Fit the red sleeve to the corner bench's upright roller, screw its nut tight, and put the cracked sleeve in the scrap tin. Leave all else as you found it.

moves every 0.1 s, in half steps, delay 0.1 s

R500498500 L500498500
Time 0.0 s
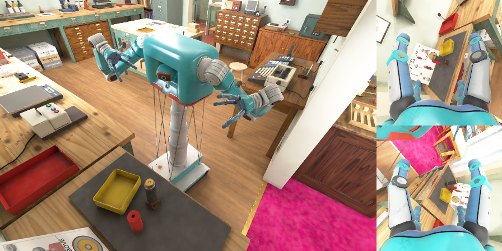C542 R425600464573543446452476416126t500427623i572500623m500572623r428500623e375636530 L538605388406526476479514597126t500573623i573500623m500427623r427500623e596645448

B500500502
B500500507
B500500516
B500500526
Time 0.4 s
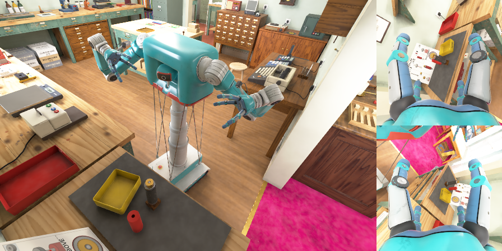C542 R425600463574543448454476415126t500427623i572500623m500572623r428500623e375636529 L540605388407526475478514596126t500573623i573500623m500427623r427500623e597645450

R503496502 L505496503 B500501533
B500502539
B500502546
B500502554
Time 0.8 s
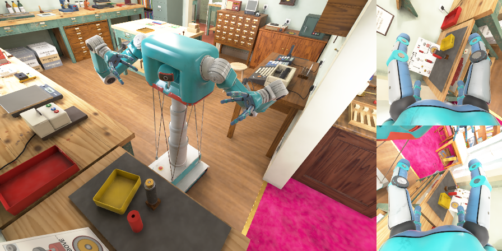C542 R430600456579543456463476410126t500427623i572500623m500572623r428500623e372636516 L552604395410526465467514593126t500573623i573500623m500427623r427500623e602645462

L502498501 B500503559
L502498501 B501504565
R501498498 B501505571
B500506574
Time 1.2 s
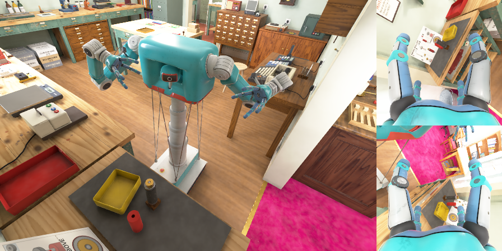C542 R439600445586543471480476405126t500427623i572500623m500572623r428500623e371636494 L570605408418526449451514586126t500573623i573500623m500427623r427500623e607645484

B499507576
B500509579
R501496498 B500511583
L501498498 B500511586
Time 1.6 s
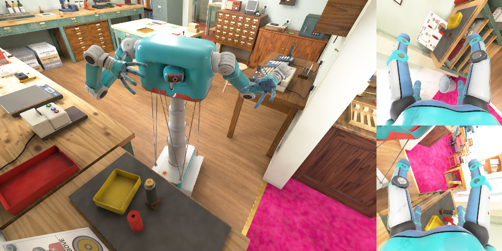C542 R450600437590543489499476403126t500427623i572500623m500572623r428500623e373637475 L586604426430526434435514575126t500573623i573500623m500427623r427500623e607645503

B501513585
B502515583
B502517581
B503517582
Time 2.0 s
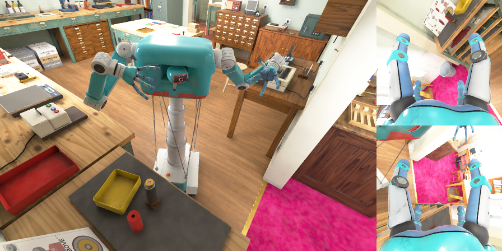C542 R466599429590543511523476406126t500427623i572500623m500572623r428500623e383636447 L601605452448526419419514556126t500573623i573500623m500427623r427500623e603645532

B504519578
B504520569
B503521564
B502521562
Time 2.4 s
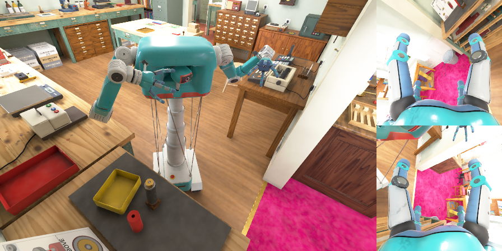C542 R486599424584543535547476415126t500427623i572500623m500572623r428500623e403636417 L610605483472526408407514533126t500573623i573500623m500427623r427500623e588645563

B502523555
B501524552
B501525548
B501526543
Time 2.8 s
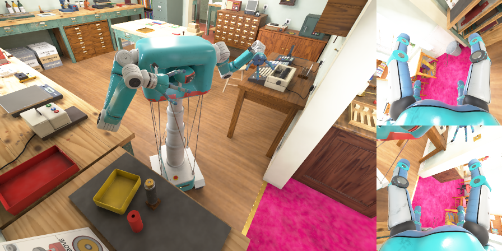C542 R498599424577543548561476424126t500427623i572500623m500572623r428500623e418636403 L610604502487526404402514517126t500573623i573500623m500427623r427500623e576645577

B500527533
L502498497 B499528524
B499528523
B499529516
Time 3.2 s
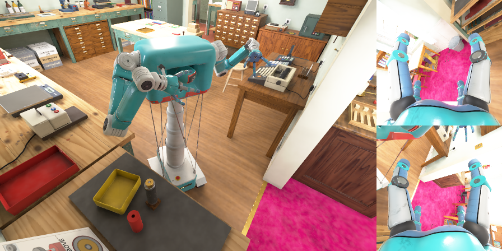C542 R504599424573543553566476429126t500427623i572500623m500572623r428500623e424636397 L610604510494526404401514510126t500573623i573500623m500427623r427500623e571645582

R500498500
B500529498
B504529488
L500498500 B510529470
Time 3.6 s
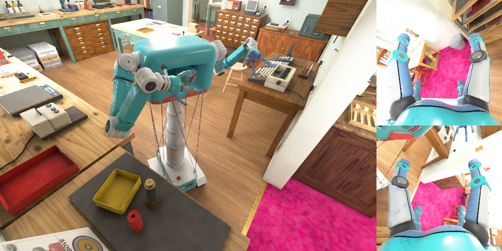C542 R506599423571543555568475431126t500427623i572500623m500572623r428500623e429636393 L610604512497526403401514506126t500573623i573500623m500427623r427500623e568645584

B514529448
R500500493 L501498491 B518528429
R496498499 L499496497 B522527416
B526524408
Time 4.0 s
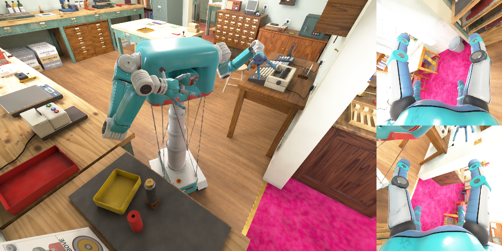C542 R503600415576543549562476425126t500427623i572500623m500572623r428500623e425636392 L614605495489526404402514515126t500573623i573500623m500427623r427500623e576645573

L501496496 B528523401
B530522394
B532519390
L500498500 B534516390
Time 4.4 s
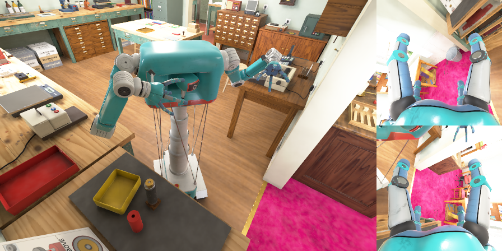C542 R490599401585543530543476413126t500427623i572500623m500572623r428500623e407637397 L617604452467526409408514537126t500573623i573500623m500427623r427500623e600645534

R497498498500502500500 B535514390
B534512390
R501496503500500500500 B533510395
R501496503 B531507403
